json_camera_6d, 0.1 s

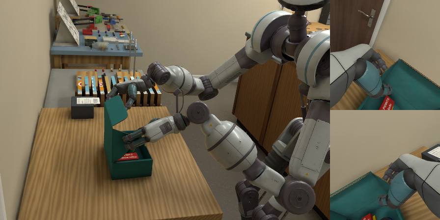R -202 -10 1432, -27 84 -47, -95 -16 26, 43, tips 21 25 153, 30 90 152, 6 87 154. L -119 97 1232, -77 28 58, 47 -37 80, 44, tips 21 -26 153, 30 -91 153, 6 -89 155. Base. Camera 1610, 9 -90 -43
{"right": {"position": [-0.202, -0.010, 1.432], "rotation": [-0.144, -0.521, -0.841, -0.951, -0.160, 0.263], "gripper": 0.043, "thumb": [0.021, 0.025, 0.153], "index": [0.030, 0.090, 0.152], "middle": [0.006, 0.087, 0.154]}, "left": {"position": [-0.119, 0.097, 1.232], "rotation": [-0.437, -0.886, -0.157, 0.466, -0.372, 0.803], "gripper": 0.044, "thumb": [0.021, -0.026, 0.153], "index": [0.030, -0.091, 0.153], "middle": [0.006, -0.089, 0.155]}, "base": [0.000, 0.000, 0.000]}

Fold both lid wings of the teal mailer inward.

{"right": {"position": [-0.214, -0.018, 1.443], "rotation": [-0.039, -0.476, -0.879, -0.988, -0.114, 0.106], "gripper": 0.049, "thumb": [0.021, 0.022, 0.153], "index": [0.030, 0.093, 0.154], "middle": [0.006, 0.091, 0.155]}, "left": {"position": [-0.114, 0.108, 1.208], "rotation": [-0.393, -0.916, -0.078, 0.612, -0.324, 0.722], "gripper": 0.048, "thumb": [0.021, -0.024, 0.154], "index": [0.030, -0.095, 0.153], "middle": [0.006, -0.091, 0.155]}, "base": [0.000, 0.000, 0.000]}
